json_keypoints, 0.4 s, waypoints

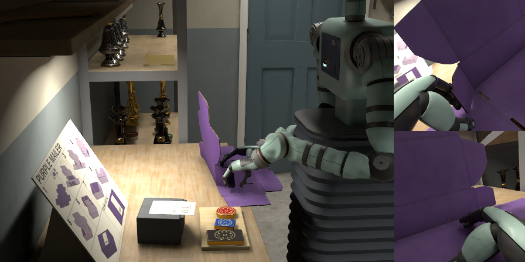R 381 -17 815, 52 68 -51, 82 -56 9, 81, tips 15 -5 104, 18 89 104, 3 90 105. L 404 160 827, 14 -30 -94, -99 4 -15, 25, tips 13 -20 104, 18 -59 105, 4 -57 105. Base. Camera 615 1579 1452, -6 -95 -30, -100 6 0
{"right": {"points": [317.8, -98.9, 876.0, 339.2, 11.2, 809.9, 421.9, -45.2, 819.4], "thumb": [14.7, -4.9, 103.6], "index": [18.1, 89.0, 104.3], "middle": [3.5, 90.0, 105.2]}, "left": {"points": [387.5, 195.3, 940.4, 381.6, 160.3, 823.6, 426.1, 158.8, 830.5], "thumb": [13.1, -20.4, 104.3], "index": [17.5, -58.7, 105.4], "middle": [3.8, -57.3, 105.4]}, "base": [0.0, 0.0, 0.000]}

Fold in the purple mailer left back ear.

{"right": {"points": [319.6, -98.6, 870.9, 340.3, 11.3, 804.5, 422.9, -45.1, 812.9], "thumb": [9.4, -4.9, 103.1], "index": [17.8, 89.0, 104.3], "middle": [-2.5, 88.0, 106.3]}, "left": {"points": [373.3, 129.9, 943.0, 378.5, 108.7, 823.0, 421.3, 107.1, 833.2], "thumb": [13.0, -20.2, 104.4], "index": [17.5, -56.7, 105.4], "middle": [3.8, -57.5, 105.4]}}
